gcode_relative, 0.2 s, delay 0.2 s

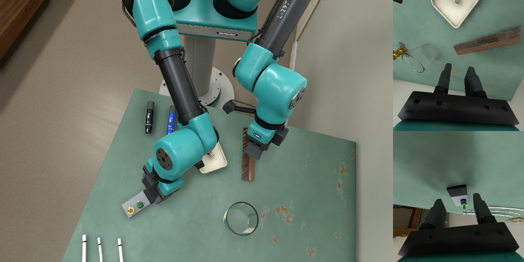R 845 -39 902, 27 -32 -91, 75 67 -1, 58. L 724 217 976, 34 0 -94, -78 55 -29, 30. Camera 964 65 1588, -40 -2 -92, -12 99 3

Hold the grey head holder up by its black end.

T1 G91 G1 X3.6 Y-5.0 Z-12.4
